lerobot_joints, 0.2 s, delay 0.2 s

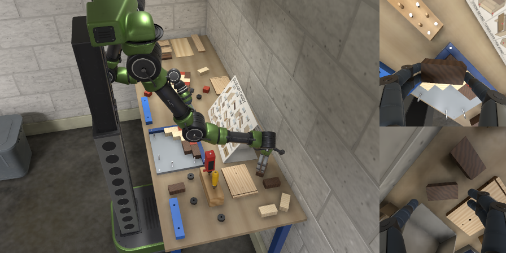R joints 11 22 58 39 -64 106, 621 -259 77, 0 0 -100, -63 -78 0, 96, tips 0 -57 145, 12 56 147, -12 56 147. L joints -11 -32 122 29 -61 131, 299 129 137, 0 -1 -100, 61 -79 1, 75, tips 0 47 145, 12 -46 147, -12 -45 147. Torso joints 841. Base. Camera 10 -1201 1345, 17 70 -69, 97 -23 0
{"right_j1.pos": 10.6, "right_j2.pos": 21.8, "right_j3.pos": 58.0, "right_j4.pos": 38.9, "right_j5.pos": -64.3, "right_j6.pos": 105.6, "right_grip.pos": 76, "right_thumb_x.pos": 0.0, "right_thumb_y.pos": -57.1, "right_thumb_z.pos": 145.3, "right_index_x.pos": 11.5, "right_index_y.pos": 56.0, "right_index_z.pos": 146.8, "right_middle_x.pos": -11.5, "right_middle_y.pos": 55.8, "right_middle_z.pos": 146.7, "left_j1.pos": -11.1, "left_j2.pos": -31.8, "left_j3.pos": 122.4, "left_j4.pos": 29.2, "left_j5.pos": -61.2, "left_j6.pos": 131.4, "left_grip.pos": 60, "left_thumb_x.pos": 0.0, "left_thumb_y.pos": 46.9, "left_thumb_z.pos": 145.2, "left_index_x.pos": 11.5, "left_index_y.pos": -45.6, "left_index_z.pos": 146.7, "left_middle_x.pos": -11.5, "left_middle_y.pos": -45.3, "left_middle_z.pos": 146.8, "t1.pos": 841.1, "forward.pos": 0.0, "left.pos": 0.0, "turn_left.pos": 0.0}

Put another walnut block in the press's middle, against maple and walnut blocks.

{"right_j1.pos": 10.2, "right_j2.pos": 23.8, "right_j3.pos": 48.4, "right_j4.pos": 41.5, "right_j5.pos": -58.2, "right_j6.pos": 100.3, "right_grip.pos": 61, "right_thumb_x.pos": 0.0, "right_thumb_y.pos": -41.5, "right_thumb_z.pos": 146.3, "right_index_x.pos": 11.5, "right_index_y.pos": 45.4, "right_index_z.pos": 147.8, "right_middle_x.pos": -11.5, "right_middle_y.pos": 45.2, "right_middle_z.pos": 147.7, "left_j1.pos": -11.1, "left_j2.pos": -31.8, "left_j3.pos": 122.3, "left_j4.pos": 29.2, "left_j5.pos": -61.2, "left_j6.pos": 131.5, "left_grip.pos": 48, "left_thumb_x.pos": 0.0, "left_thumb_y.pos": 38.1, "left_thumb_z.pos": 145.2, "left_index_x.pos": 11.5, "left_index_y.pos": -39.3, "left_index_z.pos": 146.6, "left_middle_x.pos": -11.5, "left_middle_y.pos": -39.1, "left_middle_z.pos": 146.7, "t1.pos": 841.1, "forward.pos": -0.1, "left.pos": 0.0, "turn_left.pos": 0.0}
